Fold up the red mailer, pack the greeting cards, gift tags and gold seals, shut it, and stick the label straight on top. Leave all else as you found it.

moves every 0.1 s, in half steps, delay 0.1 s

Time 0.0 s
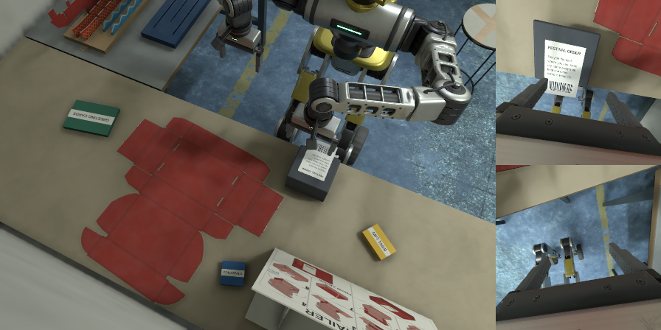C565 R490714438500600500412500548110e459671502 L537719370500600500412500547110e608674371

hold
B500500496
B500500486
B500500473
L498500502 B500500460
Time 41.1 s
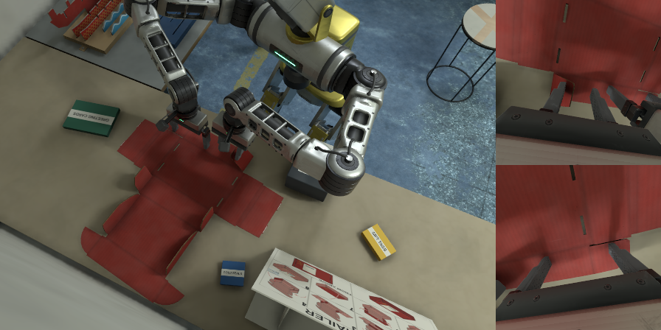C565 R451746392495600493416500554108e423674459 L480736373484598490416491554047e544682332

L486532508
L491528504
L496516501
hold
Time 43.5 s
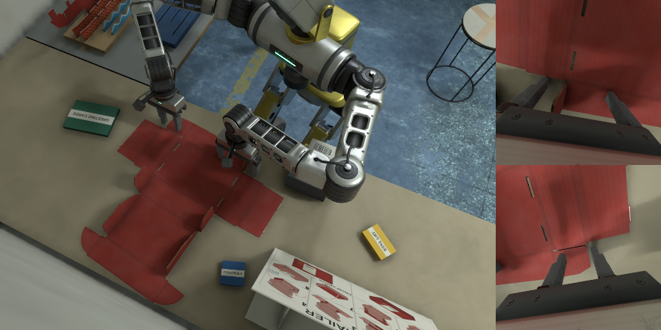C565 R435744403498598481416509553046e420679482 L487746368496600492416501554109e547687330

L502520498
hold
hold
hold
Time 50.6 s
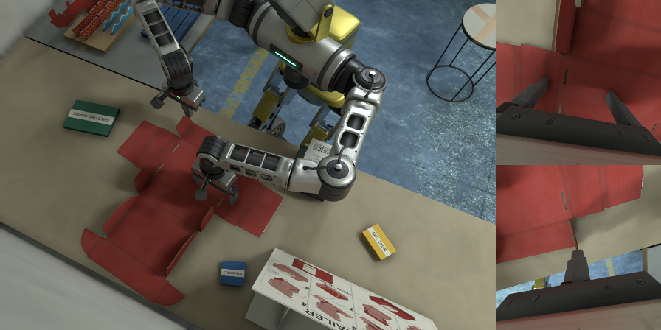C565 R450731403500600501416500554000e423670469 L471746347495600492416500554109e543690331

R468488454
R466498451e506496467
R464508449
R462518449
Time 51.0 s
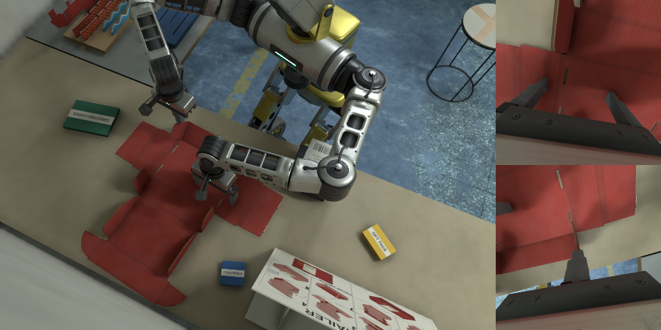C565 R445727395500600500416500554000e424669464 L471746347495600492416500554109e543690331

R466526451
R471532458
R477534468
R482534476
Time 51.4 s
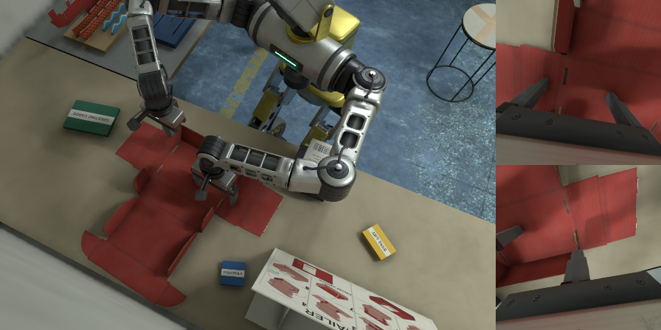C565 R438730384499600499416500554000e426671455 L471746347495600492416500554109e543690331

R490530490
hold
hold
hold
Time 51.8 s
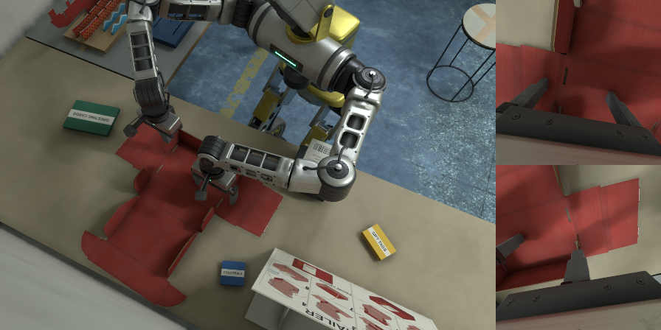C565 R437731382499600499416500554000e426672454 L471746347495600492416500554109e543690331

R508486514
R513460521500500500523
R509462516486500508500e501472539
R506486511477500516537
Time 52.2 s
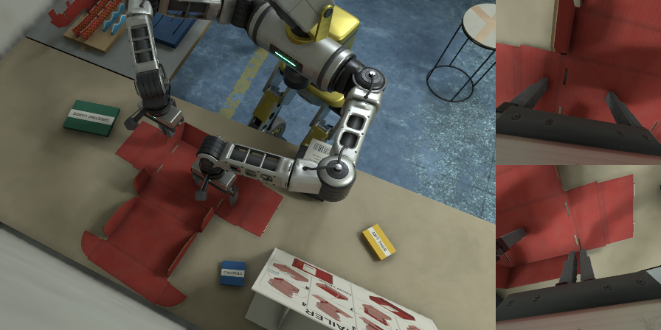C565 R439725385497600495416500554023e426668458 L471746347495600492416500554109e543690331

R505508505472500519500
R504520503472500517521
R504524503472500517500
R504522503472500519521
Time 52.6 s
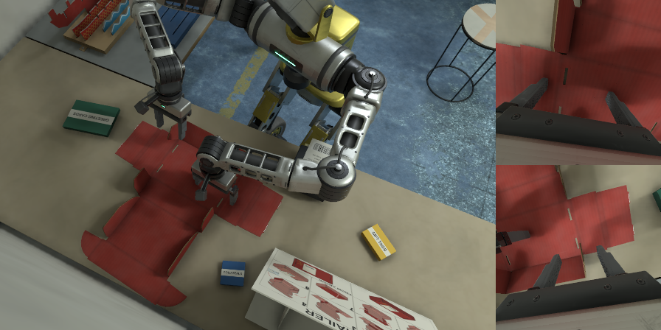C565 R440728387483595474416500554066e424669468 L471746347495600492416500554109e543690331

R504522503472500519500
R502524500472500517520
R500532500472500517500
R499540496475498516500
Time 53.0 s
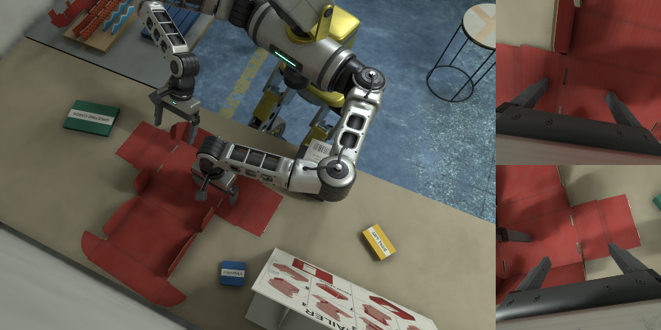C565 R441733387470584455416500555108e422672473 L471746347495600492416500554109e543690331

R494548489484498509500
R489552482493500505500e493522481
R484544477
R483530472
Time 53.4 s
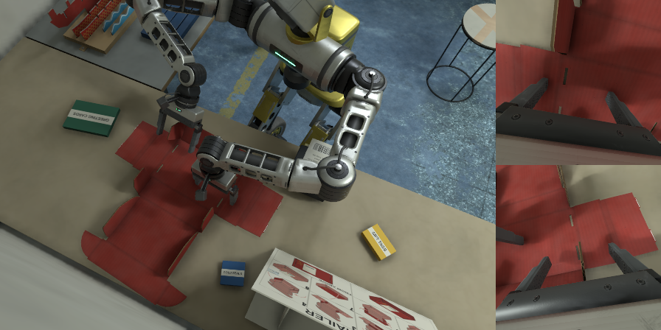C565 R439743384466579448416500554108e421677470 L471746347495600492416500554109e543690331

R481516472
R481506472
R479508472
R477510469
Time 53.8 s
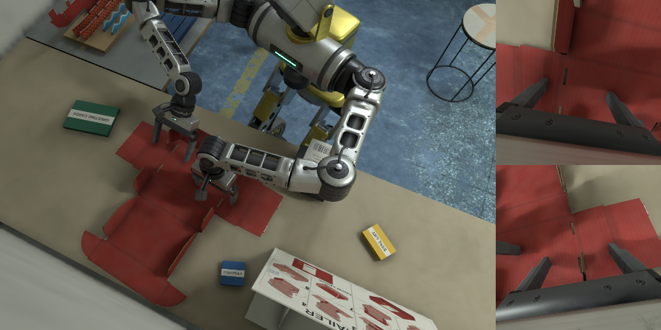C565 R435744378466579448416500554108e421678466 L471746347495600492416500554109e543690331

R477516469
R479520472
R480522476
R483524481 L504520501
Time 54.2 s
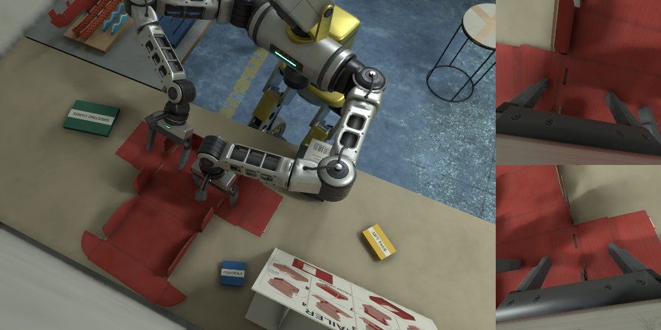C565 R431744372467579449416499554108e421678462 L471746347495600492416500554109e543690331

R490530490 L504500501
R494534497 L504474501
R494536499 L500442500
R494536501 L498424498
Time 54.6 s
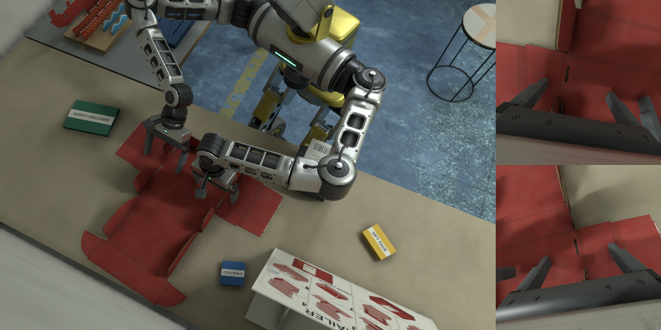C565 R431745370467579448416500554108e421679462 L472742347496600492416502554110e543689331

L496422489
L490430476502500498492
L479458445505500497500
L468486417507500495465
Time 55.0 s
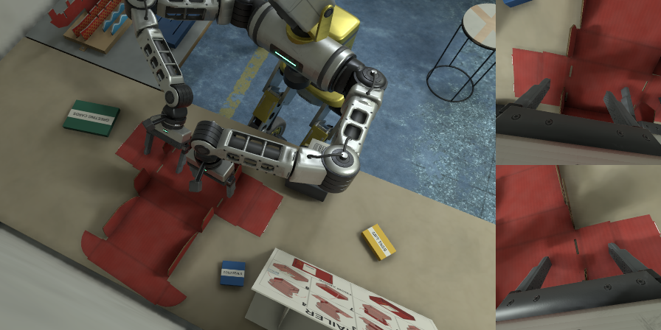C565 R431745370467579448416500554108e421679461 L470725341497600493416502554102e542681333

L464502406509500497500
L464508406507500497460
L467516413507500497464
L471526426504500499468
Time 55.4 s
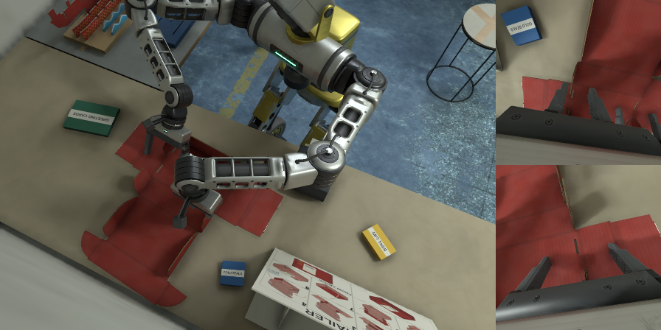C565 R431745370467579448416500554108e421679462 L463726321500600500416500554031e532683338

L482538452
L490546478500500500495
L494550491
L497546495
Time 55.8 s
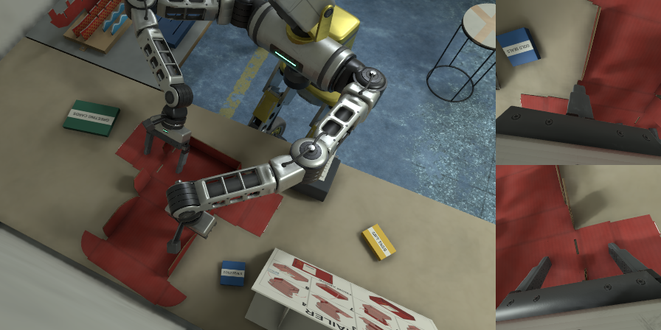C565 R431745370467579448416500554108e421679462 L461734315500600501416499554000e528687340

L498530498
hold
hold
hold
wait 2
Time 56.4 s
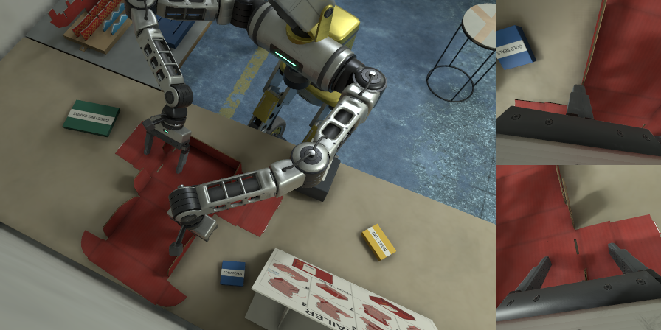C565 R431745370467579448416500554108e421679462 L461737315499600500416499554000e529689340

L494504497
hold
hold
hold
L500502502498500500500
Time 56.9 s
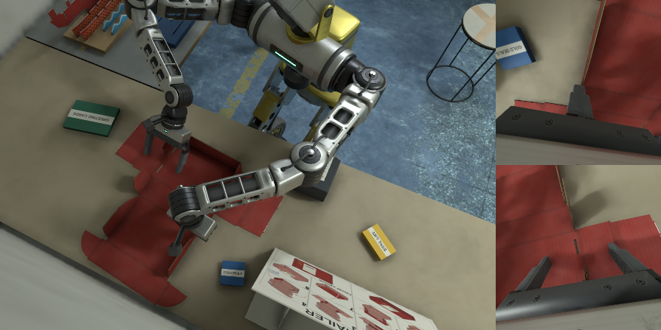C565 R431745370467579448416500554108e421679462 L461737315499600500416499554000e528689340

L503498507496500501500
L506488511489500506500
L510480514484500511500
L514476523479500515500e563472469
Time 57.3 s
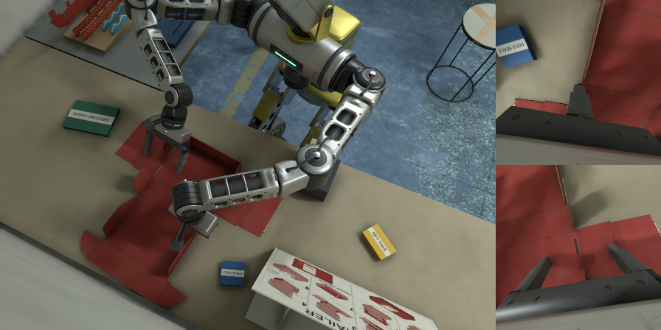C565 R431745370467579448416500554108e421679462 L462736316497600495416500554000e533688337

L517476529477500516500
L522478538474500518500
L524486545474502518500
L528496550475502516500
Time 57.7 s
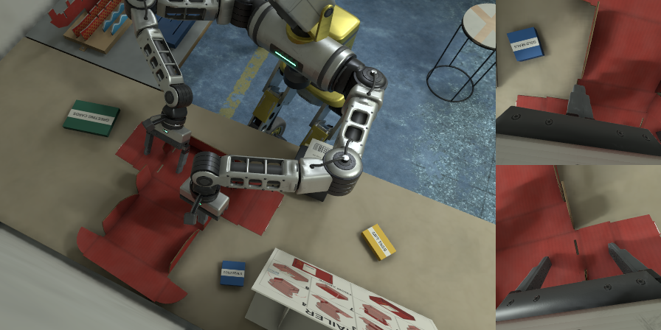C565 R431745370468579448415500553108e421679462 L465729321483596475416499554000e546682331

L532508550475500516500
L532518548475500516500
L530526546477500514500
R495526503 L527534541479498513500
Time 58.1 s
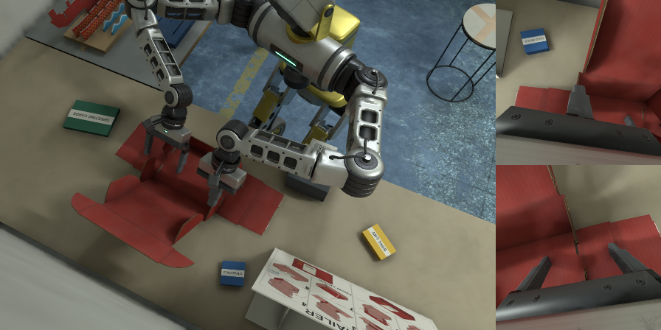C565 R431745370468579448415500553108e421679462 L473726333468582453416499555000e556678329

R495518503500502500460 L522540534480498511500
R495516503500502500460 L519542528482500511500
R495516503500502502460 L515540521484500509500
R498518502500502502460 L507530507
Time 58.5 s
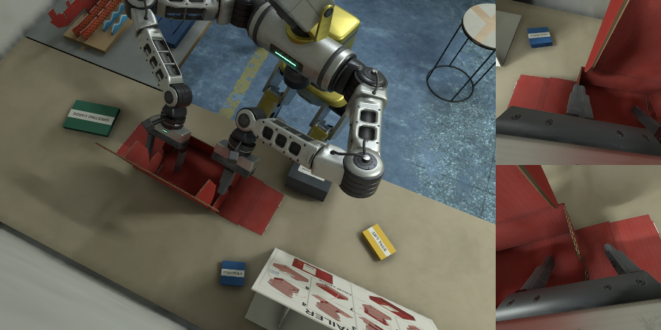C565 R430745370467580449416500554068e422679461 L478731341460569440416499555000e554680329

R498516502498502502460 L498520498
R499516504498500500469
L499514496500500498500
hold
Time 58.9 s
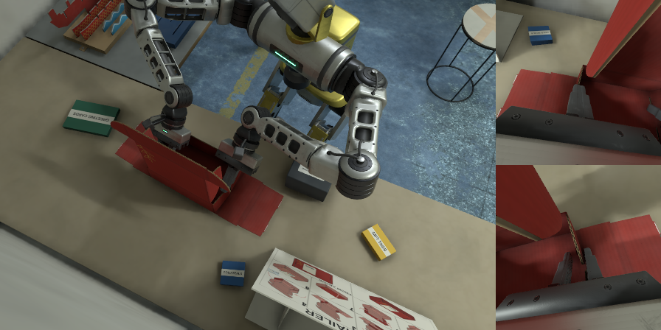C565 R431745370468580449416500554024e422679461 L478732342459567438416499555000e553680329

R497516504500500502476
hold
hold
hold
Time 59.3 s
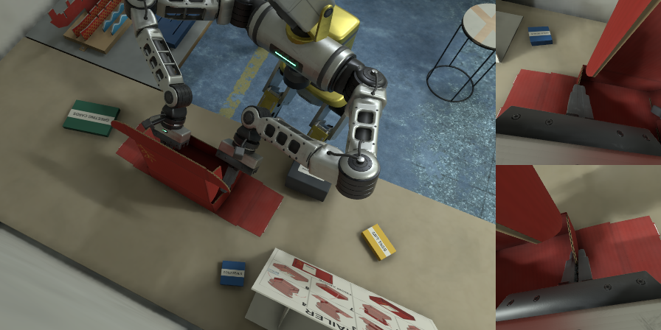C565 R431745371468580449416500554003e422679462 L478732342459567438416499555000e553680329

R498518502
R498526502
R498532502
hold
R498532502
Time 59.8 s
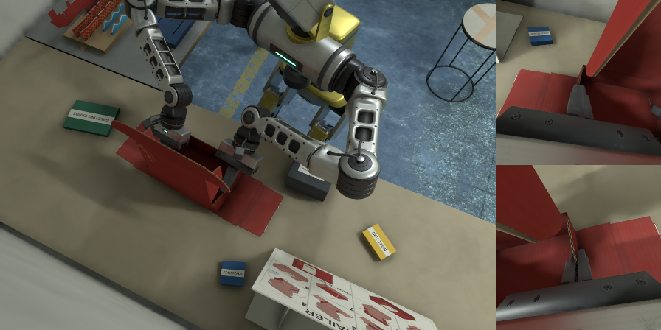C565 R431745370468579448415500553003e421679462 L478732342459567438416499555000e553680329

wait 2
L519494497507500495510
L539478497514500492513
R497532504 L543480489522500490500
L537498484529502483511
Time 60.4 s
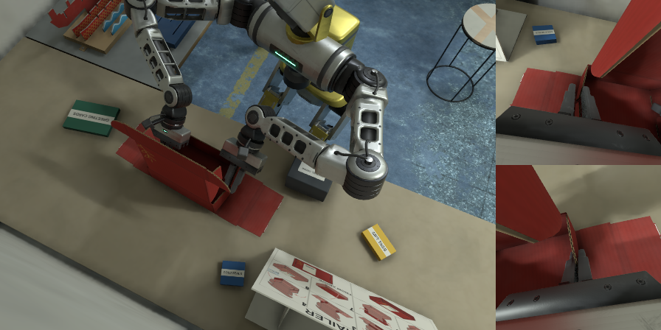C565 R431745370468579448415500553003e421679462 L484729342461572443416498555013e562679328

L536508482534502482500
L535508484536502482510
L535510484536502482500
L536512482534500482509
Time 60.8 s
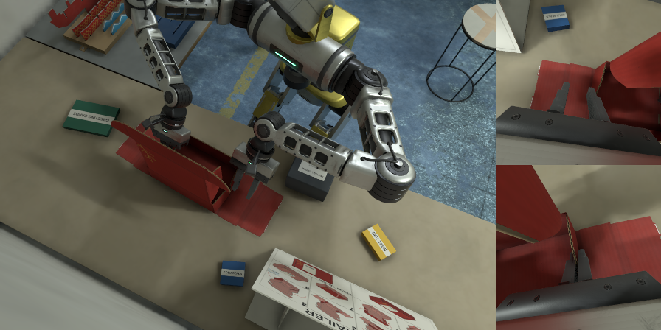C565 R431745370468579448415500553003e421679462 L491730339469587461417495555034e572680326

L540516481531500483500
L542524479529502485503
L538534480523502488500
L532542479514500492500
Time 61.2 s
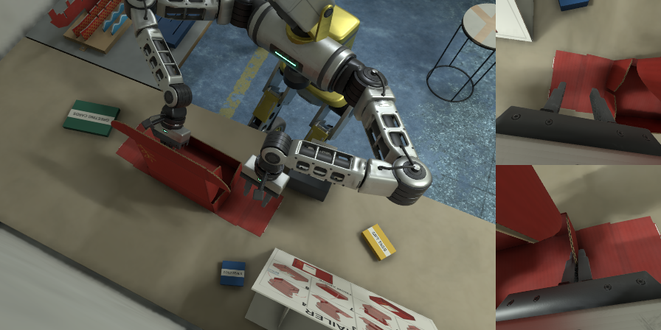C565 R431745370468579448415500553003e421679462 L502734335481597486417491555046e583685326

L528548481
L524548482502500498500
L512530490
hold
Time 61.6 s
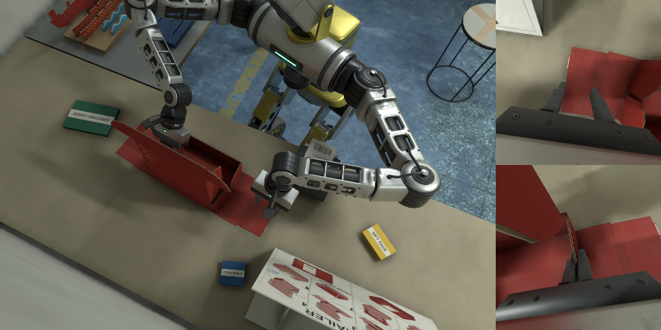C565 R431745370468579448415500553003e421679462 L508743331483598491417491554046e588690326

L498504498
hold
hold
hold
